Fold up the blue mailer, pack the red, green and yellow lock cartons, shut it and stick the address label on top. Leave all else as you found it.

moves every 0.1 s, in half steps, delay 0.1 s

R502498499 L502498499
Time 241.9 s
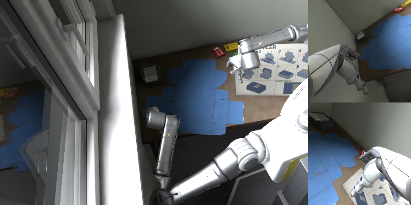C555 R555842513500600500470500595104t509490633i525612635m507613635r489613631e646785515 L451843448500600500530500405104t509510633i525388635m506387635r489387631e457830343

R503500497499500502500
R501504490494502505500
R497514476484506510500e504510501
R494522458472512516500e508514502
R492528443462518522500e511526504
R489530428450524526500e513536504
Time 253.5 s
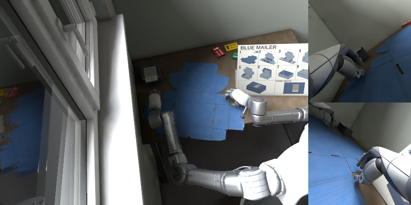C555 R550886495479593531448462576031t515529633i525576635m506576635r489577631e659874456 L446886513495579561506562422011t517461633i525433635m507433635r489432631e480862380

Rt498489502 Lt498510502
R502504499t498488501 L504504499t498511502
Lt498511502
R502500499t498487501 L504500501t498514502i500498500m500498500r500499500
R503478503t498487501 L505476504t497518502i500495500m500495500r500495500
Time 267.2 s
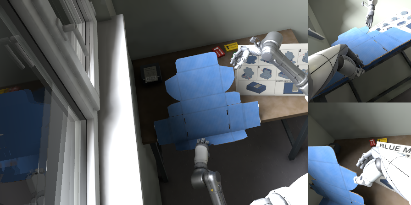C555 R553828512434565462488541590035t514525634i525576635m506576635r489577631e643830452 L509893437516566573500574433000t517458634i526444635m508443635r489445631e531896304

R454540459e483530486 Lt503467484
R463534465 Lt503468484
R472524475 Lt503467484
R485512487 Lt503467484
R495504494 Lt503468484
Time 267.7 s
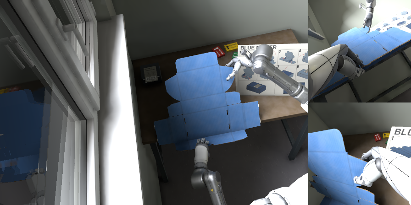C555 R543836504434565462488541591035t514525634i525576635m506576635r489577631e640836449 L509893437516566573500574433000t517458634i526444635m508443635r489445631e531896304

Lt503468484
Lt503467484
Rt500501500i500499500m500498500r500498500 Lt503468485m498508497
Rt501504501i500496501m500495500r500495500 Lt503468485
Rt501504500i500496500m500495500r500495500 Lt503467484
Rt501504500i500495500m500495500r500495500 Lt503467484
Rt501505500i500494500m500495500r500495500 Lt503467484
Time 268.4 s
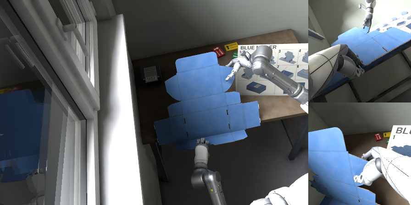C555 R543836504434565462488541591027t515529634i525572635m506571635r489572631e640837449 L509893437516566573500574433000t517458634i526444635m506443635r489445631e531896304

Rm500495500r500495500 Lt503467484
Rt501504500i500495500m500495500r500495500 Lt503467484
Rt501504500i500494500m500495500r500495500 Lt503467484
Rt501504500i500494500m500495500r500495500 Lt503467484
Rt501504500i500494500m500494500r500495500 Lt503467484
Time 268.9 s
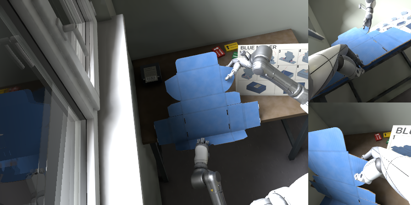C555 R543836504434565462488541591013t516535634i525564636m506563636r489564631e640836449 L509893437516566573499574433000t517458634i526444635m506443635r489445631e531896304

Rt501504500i500494500m500494500r500495500 Lt503467484
Rt501504500i500494499m500494499r500495500 Lt503467484r500505498
Rt501504500r500495500 Lt503468484
Rt500504499i499496499m500499499r500495500 Lt503467484
Rt501514495i498491497m500497499r500494500 Lt503467484
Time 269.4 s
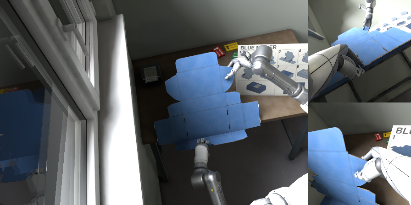C555 R543836504434565462488541591001t517539635i525558636m506555635r489556632e640836449 L509893437516566573499574433000t517458634i526444635m506443635r488445631e531896304

Rt503524490i497485494m500495497 Lt503467484
Rt503526488i497483492m500493496 L501502504496500501500t503467484
R502500499502500501500t503526488i496482492m499493496r500495498 L500492506482500499500t503468484
R502502499506500502500t503526489m499493497r500494497 L501482509468500496500t502467484
R502504499508502500500t503527488i492485493 L501476511461500496500t502467484i495518491
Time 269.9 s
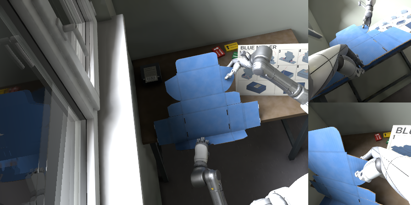C555 R543836504434565463488540591000t517541634i529554635m506554634r489553632e640837449 L509891437517571568500569428000t517458634i526444635m506443635r488445631e531897306

R503504497508502500500t503527488 L498474512459500496500t502467484
R502502494508500502500t503527488 L497474510459500496500t502467484m500507497
R502502494506500502500t503526489i501483492r500497499 L497472510459498496500t502467484e456484574
R502510501506500502500t502525489r500498499 L500472513459500496500t502467484e451478583
R502518507t502525489i502482492r500499499 L500472519458500495500t502467484m500506497
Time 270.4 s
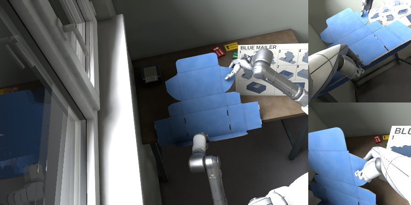C555 R543837504433567468489534593000t517542633i519556635m506554634r489549631e642840448 L509886439520590539503540408000t517459634i526445635m506444635r488445631e524895323

R501524509502500501500t502525489 L499474523455500497500t502467484
R501524509502500501500t501525489 L501472523455500497500t502466483
R501526509504500501500t501525489i494485493 L502472521456502495500t502466483
R502526507t501526489r501495498 L501472523456502495500t502466483
R502528501504500501500t501526489i493485493 L502476528456500495500t502466483e444434587
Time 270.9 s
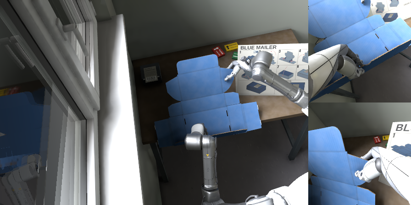C555 R544844508432567470489531594000t517542633i527556636m506554635r488552631e642842447 L509881442525597501503500400000t517458634i526445635m507444635r488446630e510886346

R504528495504500501500t501525489i495482492 L505480531458500495500t502466484e433424574
R504528493504500499500t501524490i496480491m500493496 L505484533458500493500t502467484e433418569
R503530490504500499500t501523490r500498499 L503484532460500494500t502467484i495518491r501504498e441412570
R503530490504498501500t501523490 L504484535460498494500t502468484r501505498e451408571
R504526487506498502500t501524490 L503484530464498495500t502467484e460414561
